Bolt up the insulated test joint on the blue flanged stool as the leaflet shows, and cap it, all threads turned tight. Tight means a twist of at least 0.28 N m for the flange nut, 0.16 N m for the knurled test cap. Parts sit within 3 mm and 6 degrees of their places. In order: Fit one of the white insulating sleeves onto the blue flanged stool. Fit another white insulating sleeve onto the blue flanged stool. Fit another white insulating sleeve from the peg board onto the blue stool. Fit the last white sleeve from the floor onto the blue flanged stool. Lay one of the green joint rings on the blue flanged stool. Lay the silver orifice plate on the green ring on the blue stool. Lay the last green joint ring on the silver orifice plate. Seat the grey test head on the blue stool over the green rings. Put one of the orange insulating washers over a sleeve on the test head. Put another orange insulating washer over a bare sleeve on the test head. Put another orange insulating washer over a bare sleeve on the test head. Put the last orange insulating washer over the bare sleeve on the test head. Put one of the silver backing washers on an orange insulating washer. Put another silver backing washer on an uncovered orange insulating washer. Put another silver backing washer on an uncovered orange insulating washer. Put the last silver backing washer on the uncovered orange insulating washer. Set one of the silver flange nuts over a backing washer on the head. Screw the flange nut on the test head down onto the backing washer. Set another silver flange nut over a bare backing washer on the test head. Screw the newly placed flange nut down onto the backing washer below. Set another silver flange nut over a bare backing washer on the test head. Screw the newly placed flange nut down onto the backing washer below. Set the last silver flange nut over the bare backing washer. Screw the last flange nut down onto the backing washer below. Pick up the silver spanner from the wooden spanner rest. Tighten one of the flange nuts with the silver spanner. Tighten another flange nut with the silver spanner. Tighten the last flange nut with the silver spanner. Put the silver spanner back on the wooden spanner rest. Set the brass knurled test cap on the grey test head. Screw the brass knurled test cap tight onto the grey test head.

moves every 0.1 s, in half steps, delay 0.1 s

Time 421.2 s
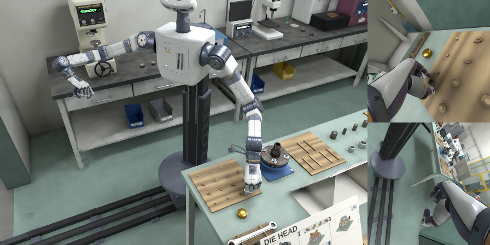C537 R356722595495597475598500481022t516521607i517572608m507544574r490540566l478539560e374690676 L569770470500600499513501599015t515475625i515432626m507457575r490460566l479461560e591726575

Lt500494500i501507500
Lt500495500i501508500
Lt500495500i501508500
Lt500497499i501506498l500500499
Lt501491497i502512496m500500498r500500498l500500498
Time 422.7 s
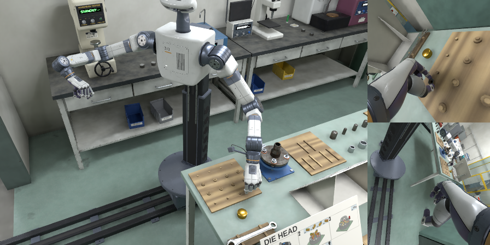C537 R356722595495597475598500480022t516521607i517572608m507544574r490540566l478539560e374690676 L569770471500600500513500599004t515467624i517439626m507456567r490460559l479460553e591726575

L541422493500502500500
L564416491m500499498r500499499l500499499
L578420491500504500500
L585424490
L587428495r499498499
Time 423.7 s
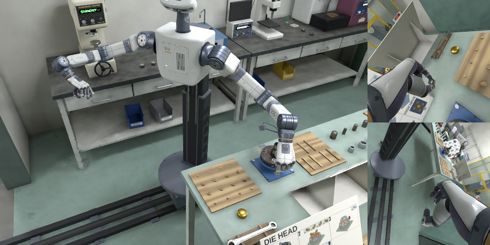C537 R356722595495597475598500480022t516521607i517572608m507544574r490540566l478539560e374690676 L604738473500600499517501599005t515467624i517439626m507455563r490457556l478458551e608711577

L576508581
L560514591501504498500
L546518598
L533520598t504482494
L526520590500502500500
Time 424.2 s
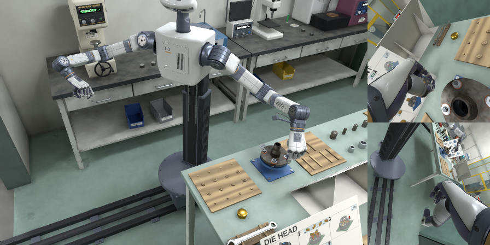C537 R357722595495597475598500480022t516521607i517572608m507544574r490540566l478539560e374690676 L620741494501600499519501598005t515467624i517439626m507455563r490457556l478458551e606713596

L517514566
L512510544
L505504518
hold
L500502500
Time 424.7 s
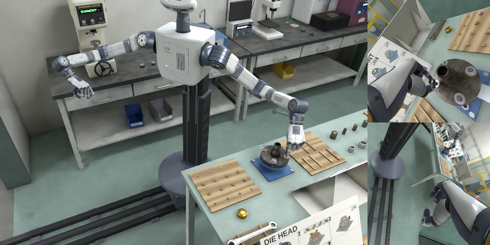C537 R357722595495597475598500480022t516521607i517572608m507544574r490540566l478539560e374690676 L623744507501600498520502598005t517468624i517439626m507455563r490457556l478458551e604714605

hold
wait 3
L500504500
L500506500
L500510500
L500512500
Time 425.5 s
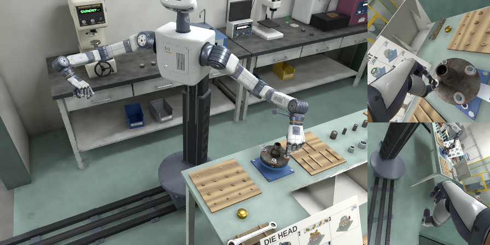C537 R356722595495597475598500481022t516521607i517572608m507544574r490540566l478539560e374690676 L623744507501600499520501598005t517468624i517439626m507455563r490457556l478458551e603714605

L500516500
L500516500
L500512500
hold
Lt501482494
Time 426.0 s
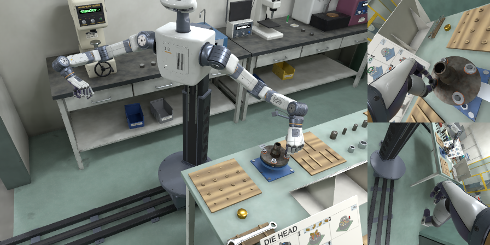C537 R357722595495597475598500481022t516521607i517572608m507544574r490540566l478539560e374690676 L624748507501600499520501598005t517467624i517439626m507455563r490457556l478458551e602715605

hold
hold
L500500500502524501500
L500500500503548499500
L500500500503564499500
L499502502502566501500
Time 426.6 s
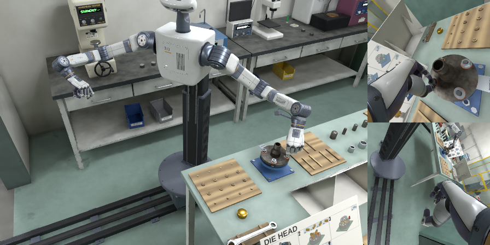C537 R357722595495597475598500481022t516521607i517572608m507544574r490540566l478539560e374690676 L623748506501600500544500590005t516467624i517439626m507455563r490457556l478458551e607711601

L501500503501566503500
L502500501500564500500
L502500501500564500500
L501500503500560500500t502487496i501515495
L501500503502540501500t500496499i500505499
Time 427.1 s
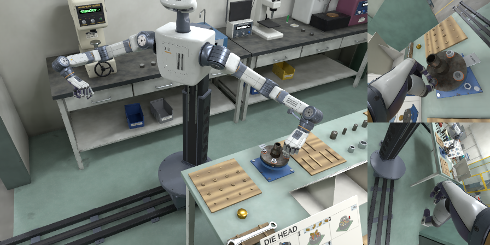C537 R356722595495597475598500480022t516521607i517572608m507544574r490540566l478539560e374690676 L623748506500600499585500553005t516467624i516439626m507455563r490457556l478458551e613705590

Lt500501500i501499500
Lt500503500i501497500
Lt500505500i501496500
Lt499507500i499495499m500501505r500502504l501502502
Lt499504500m500500506r500501503l500501503
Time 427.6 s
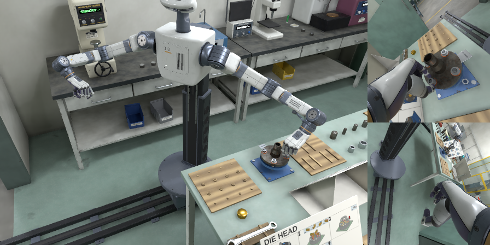C537 R357722595495597475598500481022t516521607i517572608m507544574r490540566l478539560e374690675 L624748507500600500588500547011t516471624i516434626m507455563r490457556l478458551e614704588

Li499498499m500500506r500502507l501502506
Li499500500m499500506r500500504
Li500501500m499500502r500500504l500500503
Lm500500502r500500502l500500502
Lm500500502r500500502
hold
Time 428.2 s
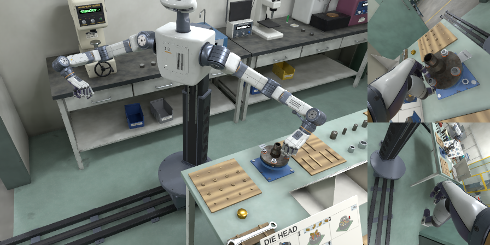C537 R357722595495597475598500481022t516521607i517572608m507544574r490540566l478539560e374690676 L624748507500600500588500547015t515474624i515431626m506456573r490459565l478461559e614704588

Lm500500502r500501501l501500501
L502502501r500501501
L506506505
L507508512r500500501
L504506520
L504502524
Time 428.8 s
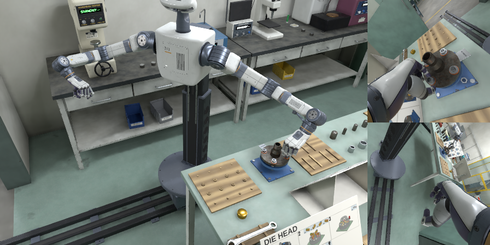C537 R356722595495597475598500480022t516521607i517572608m507544574r490540566l478539560e374690676 L624749509500600500588500547016t515474624i515429626m506456574r490460566l479461559e614704589

L508500526i500503499
L517500519i500505499
L523502511
L529502500
L528500489i500505499
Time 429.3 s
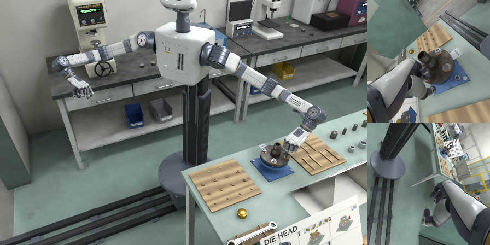C537 R356722595495597475598500481022t516521607i517572608m507544574r490540566l478539560e374690676 L628749513500600500588500547015t515474624i516432625m506456574r490460566l479461560e614703592

L522500477i499503500
L515500469
L502502468i498497501
L491500469i498495501
L480502477i498493501
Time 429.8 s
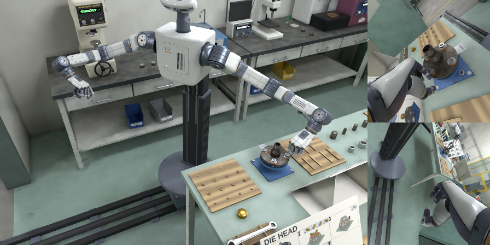C537 R357722595495597475598500481022t516521607i517572608m507544574r490540566l478539560e374690676 L631749507500600500588500547011t515474624i516439624m506456574r490460566l479461560e615702585

L473500487i498491501
L470502499i498490501
L471500510i498491501
L478500523i499495501
L487500527
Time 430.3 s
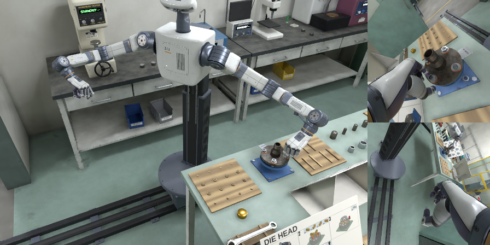C537 R356722595495597475598500480022t516521607i517572608m507544574r490540566l478539560e374690676 L625749507500600500588500547017t515474624i514428626m506456574r490460566l479461560e614704588

L499500526i501503500
L507500521i501505499
L516500517i501506499
L523502511
L528502502i501506499
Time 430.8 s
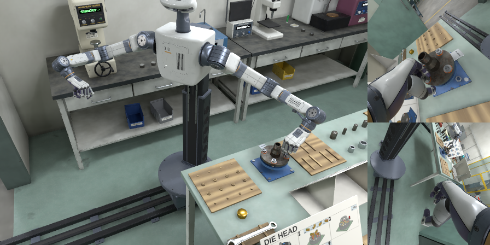C537 R356722595495597475598500480022t516521607i517572608m507544574r490540566l478539560e374690676 L627749513500600500588500547017t515474624i515429626m506456574r490460566l479461560e613704592

L529500490i500507499
L524500478
L515500469
L502502468i499498500
L490500471i499496500
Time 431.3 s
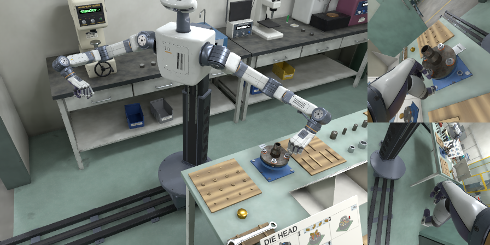C537 R357722595495597475598500481022t516521607i517572608m507544574r490540566l478539560e374690676 L631749509499600500588501547012t515474624i516438624m506456574r490460566l479461560e615702588

L481500480i499494501
L473500487i498491502
L470502499i498489502
L471502510i498489502
L475500515i499494501
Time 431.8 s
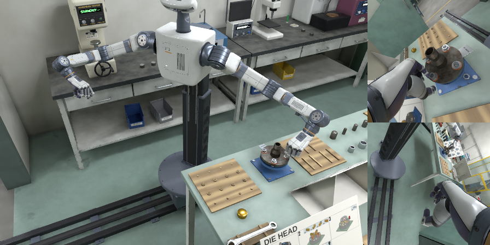C537 R357722595495597476598500480022t516521607i517572608m507544574r490540566l478539560e374690676 L626749506500600500588500548016t515474624i514429626m506456574r490460566l479461560e614704586

L479498507
L486500498i501503500
L492502494i501504499
Li501504499
hold
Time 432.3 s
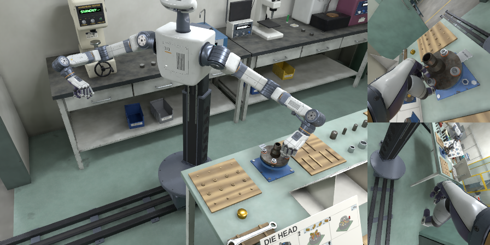C537 R357722595495597475598500481022t516521607i517572608m507544574r490540566l478539560e374690676 L623749506500600500588500547015t515474624i515431625m506456574r490460566l479461560e613705588

Li500501500
hold
hold
L507500503
L512500508
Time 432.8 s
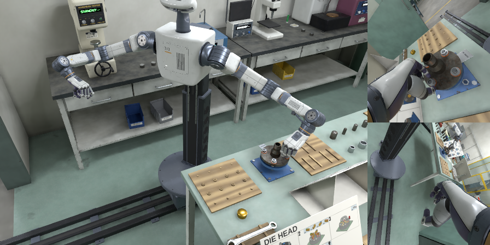C537 R357722595495597475598500480022t516521607i517572608m507544574r490540566l478539560e374690676 L623749507500600500588500547015t515474624i515432625m506456574r490460566l479461560e613705588

L509498518
L504500524
L506500525
L514500522
L522500515i500504499
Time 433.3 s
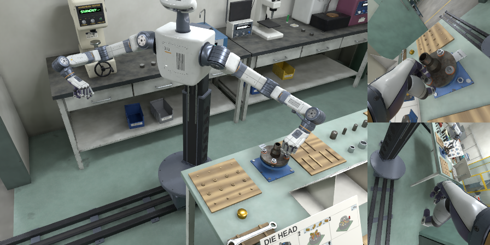C537 R356722595495597475598500480022t516521607i517572608m507544574r490540566l478539560e374690676 L625749511500600500588500547016t515474624i515429626m506456574r490460566l479461560e613705591

L525502508i500504499
L527502495i500505499
L526502483
L520500472i499503500
L509500467
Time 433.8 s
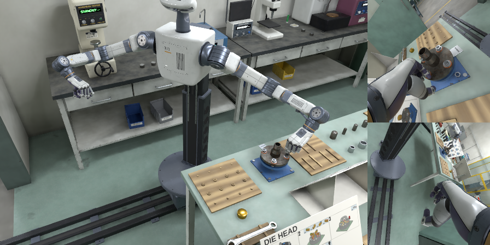C537 R356722595495597475598500481022t516521607i517572608m507544574r490540566l478539560e374690675 L630749512499600500588500547013t515474624i516437624m506456574r490460566l479461560e614703590

L498500468i498496501
L486502473i498494501
L476502484i499494501
L472500493i498492501
L471500506i498491502
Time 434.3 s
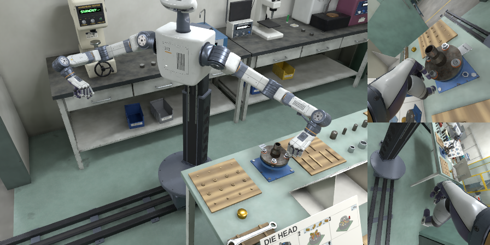C537 R357722595495597475598500481022t516521607i517572608m507544574r490540566l478539560e374690676 L628749505500600500588500548013t515474624i515435625m506456574r490460566l479461560e614703585

L473500516i499494501
L481500526
L491500527e499500530
L505502527i501502499
L513502519i501504499
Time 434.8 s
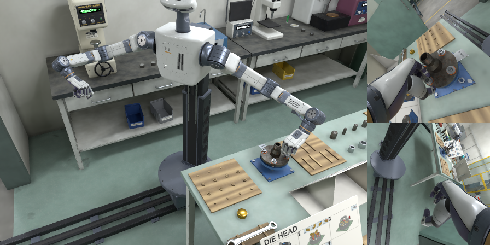C537 R356722595495597475598500480022t516521607i517572608m507544574r490540566l478539560e374690676 L625749511500600500588500547017t515474624i514428626m506456574r490460566l479461560e613704591

L522502515i501505499
L526500506
L527500495i500506499
L526500483
L518500471
